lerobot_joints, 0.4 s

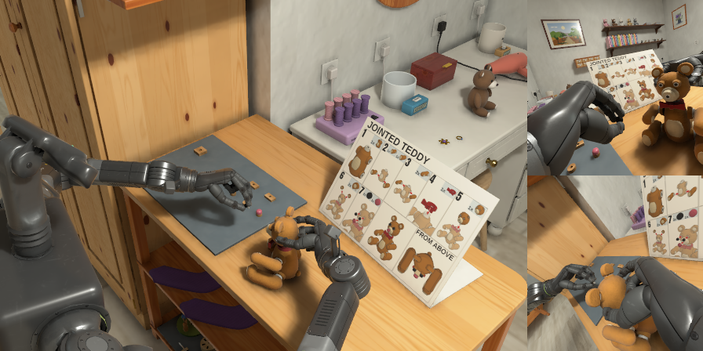R joints 67 28 -56 72 128 -54 10, 542 22 149, -52 81 -27, 84 54 0, 34, tips 14 19 124, 14 91 124, 6 45 63, -10 43 56, -22 41 51. L joints 39 64 -42 120 30 -20 64, 521 188 125, 45 -59 -67, -79 9 -61, 5, tips 15 -35 124, 24 -55 126, 6 -55 125, -10 -42 59, -22 -41 53. Torso joints 213. Base. Camera 27 -764 1028, 40 69 -61, 86 -51 -1
{"right_j1.pos": 66.8, "right_j2.pos": 27.7, "right_j3.pos": -56.0, "right_j4.pos": 71.9, "right_j5.pos": 127.6, "right_j6.pos": -54.3, "right_j7.pos": 10.3, "right_grip.pos": 35, "right_thumb_x.pos": 14.3, "right_thumb_y.pos": 18.7, "right_thumb_z.pos": 124.0, "right_index_x.pos": 13.8, "right_index_y.pos": 90.5, "right_index_z.pos": 123.6, "right_middle_x.pos": 6.3, "right_middle_y.pos": 45.1, "right_middle_z.pos": 62.6, "right_ring_x.pos": -10.3, "right_ring_y.pos": 42.9, "right_ring_z.pos": 55.8, "right_little_x.pos": -21.7, "right_little_y.pos": 41.4, "right_little_z.pos": 50.9, "left_j1.pos": 39.2, "left_j2.pos": 64.2, "left_j3.pos": -41.8, "left_j4.pos": 119.9, "left_j5.pos": 29.9, "left_j6.pos": -20.0, "left_j7.pos": 64.3, "left_grip.pos": 5, "left_thumb_x.pos": 14.8, "left_thumb_y.pos": -35.1, "left_thumb_z.pos": 124.2, "left_index_x.pos": 24.3, "left_index_y.pos": -55.1, "left_index_z.pos": 125.7, "left_middle_x.pos": 5.8, "left_middle_y.pos": -54.8, "left_middle_z.pos": 125.4, "left_ring_x.pos": -10.4, "left_ring_y.pos": -41.9, "left_ring_z.pos": 58.7, "left_little_x.pos": -21.8, "left_little_y.pos": -40.9, "left_little_z.pos": 53.5, "t1.pos": 213.0, "forward.pos": 0.0, "left.pos": 0.0, "turn_left.pos": 0.0}

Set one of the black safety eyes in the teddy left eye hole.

{"right_j1.pos": 66.7, "right_j2.pos": 27.7, "right_j3.pos": -56.0, "right_j4.pos": 71.8, "right_j5.pos": 127.6, "right_j6.pos": -54.3, "right_j7.pos": 10.2, "right_grip.pos": 20, "right_thumb_x.pos": 15.7, "right_thumb_y.pos": 56.7, "right_thumb_z.pos": 110.1, "right_index_x.pos": 21.2, "right_index_y.pos": 33.5, "right_index_z.pos": 108.6, "right_middle_x.pos": 6.3, "right_middle_y.pos": 44.3, "right_middle_z.pos": 63.2, "right_ring_x.pos": -10.5, "right_ring_y.pos": 43.2, "right_ring_z.pos": 55.6, "right_little_x.pos": -21.3, "right_little_y.pos": 41.4, "right_little_z.pos": 50.9, "left_j1.pos": 17.9, "left_j2.pos": 45.6, "left_j3.pos": -22.9, "left_j4.pos": 124.9, "left_j5.pos": 10.5, "left_j6.pos": -18.0, "left_j7.pos": 72.6, "left_grip.pos": 0, "left_thumb_x.pos": 16.4, "left_thumb_y.pos": -41.6, "left_thumb_z.pos": 122.4, "left_index_x.pos": 23.0, "left_index_y.pos": -51.0, "left_index_z.pos": 124.3, "left_middle_x.pos": 5.8, "left_middle_y.pos": -52.9, "left_middle_z.pos": 124.5, "left_ring_x.pos": -10.4, "left_ring_y.pos": -41.9, "left_ring_z.pos": 57.9, "left_little_x.pos": -20.9, "left_little_y.pos": -40.9, "left_little_z.pos": 52.7, "t1.pos": 213.0, "forward.pos": 0.0, "left.pos": 0.0, "turn_left.pos": 0.0}
